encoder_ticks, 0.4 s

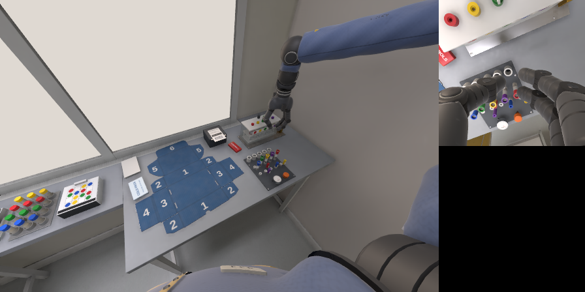R joints 128 48 -134 109 -71 16 -119, 725 -403 187, 1 -6 -100, -13 -99 5, 16, tips 0 -20 177, 15 19 178, -15 19 178. Torso joints 750. Base. Camera 137 -19 668, 70 -10 -71, -14 -99 0
3504,2596,520,3285,1236,2230,697,16,0,-20,177,15,19,178,-15,19,178,750,0,0,2048

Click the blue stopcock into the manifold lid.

3503,2646,506,3428,1237,2137,581,17,0,-20,177,15,18,178,-15,19,178,750,0,0,2048
